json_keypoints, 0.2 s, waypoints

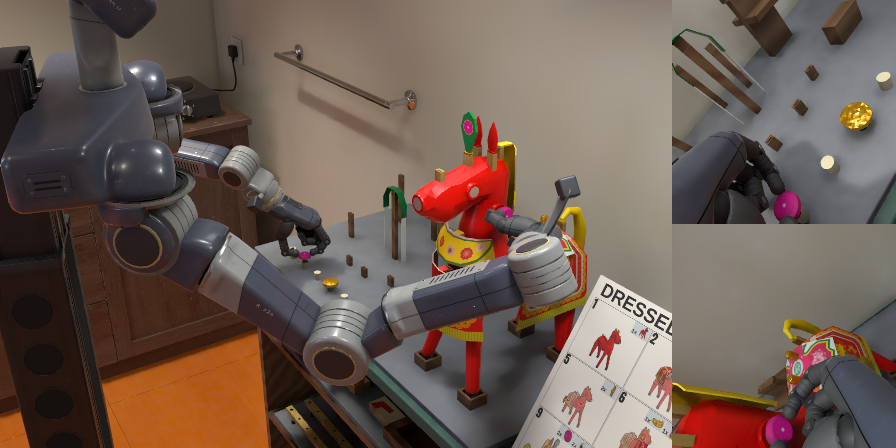R 586 -204 316, -27 96 -2, 88 24 -42, 11, tips 17 28 107, 18 64 109, 6 45 65, -10 42 58, -22 41 53. L 359 267 38, 3 -1 -100, -99 13 -3, 10, tips 18 -28 107, 18 -64 108, 6 -43 71, -10 -40 63, -21 -39 57. Base. Camera 134 -1200 832, 18 88 -44, 98 -21 -4
{"right": {"points": [618.3, -319.7, 318.0, 572.1, -207.9, 322.0, 599.2, -200.5, 309.1], "thumb": [17.2, 28.4, 107.1], "index": [17.8, 63.7, 108.5], "middle": [6.4, 44.8, 64.5], "ring": [-10.3, 42.0, 57.8], "little": [-21.5, 40.7, 52.5]}, "left": {"points": [355.7, 268.1, 158.0, 344.4, 269.2, 37.6, 374.5, 265.1, 38.5], "thumb": [17.6, -28.2, 106.6], "index": [17.9, -63.8, 107.9], "middle": [6.1, -43.4, 71.3], "ring": [-10.0, -39.9, 63.2], "little": [-21.0, -39.4, 56.9]}, "base": [0.0, 0.0, 0.000]}

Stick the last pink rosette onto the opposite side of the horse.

{"right": {"points": [618.0, -319.9, 318.2, 576.6, -206.8, 319.9, 594.1, -202.0, 311.6], "thumb": [17.1, 32.3, 105.1], "index": [18.7, 58.7, 106.3], "middle": [6.4, 44.8, 64.6], "ring": [-10.1, 42.1, 56.9], "little": [-21.1, 40.6, 52.5]}, "left": {"points": [367.6, 258.9, 179.9, 359.3, 249.5, 60.2, 379.2, 247.8, 60.6], "thumb": [17.6, -33.2, 104.6], "index": [18.9, -57.8, 105.9], "middle": [6.1, -43.4, 69.1], "ring": [-10.0, -40.0, 61.1], "little": [-21.1, -39.9, 55.0]}, "base": [0.0, -0.2, 0.000]}
